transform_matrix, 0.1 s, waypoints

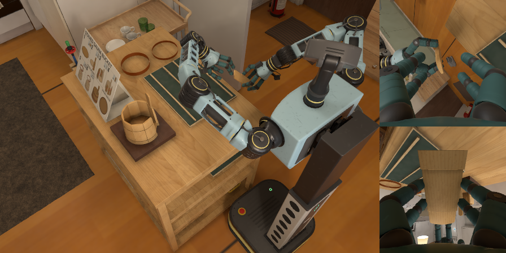R 417 -56 214, 43 52 -74, -77 64 0, 52, tips 19 -34 131, 19 34 131, -19 33 131, -19 -34 131. L 473 31 286, -49 -49 -72, 62 39 -68, 54, tips 19 35 131, 19 -34 131, -19 -35 131, -19 35 131. Base. Camera -281 713 1328, 48 -30 -82, -58 -81 -5
right matrix: -0.474 -0.768 0.431 0.417 -0.565 0.641 0.520 -0.056 -0.675 0.002 -0.738 0.214; gripper: 0.052; thumb: 0.019 -0.034 0.131; index: 0.019 0.034 0.131; middle: -0.019 0.033 0.131; ring: -0.019 -0.034 0.131
left matrix: -0.614 0.619 -0.490 0.473 0.781 0.388 -0.489 0.031 -0.113 -0.683 -0.722 0.286; gripper: 0.054; thumb: 0.019 0.035 0.131; index: 0.019 -0.034 0.131; middle: -0.019 -0.035 0.131; ring: -0.019 0.035 0.131
base: 0.000 0.000 0.000

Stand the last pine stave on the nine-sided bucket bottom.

right matrix: -0.474 -0.769 0.429 0.417 -0.573 0.640 0.513 -0.056 -0.668 -0.003 -0.744 0.214; gripper: 0.037; thumb: 0.019 -0.031 0.130; index: 0.019 0.028 0.130; middle: -0.019 0.028 0.130; ring: -0.019 -0.029 0.130
left matrix: -0.831 0.437 -0.344 0.463 0.545 0.514 -0.663 0.005 -0.113 -0.738 -0.665 0.273; gripper: 0.055; thumb: 0.019 0.036 0.131; index: 0.019 -0.035 0.131
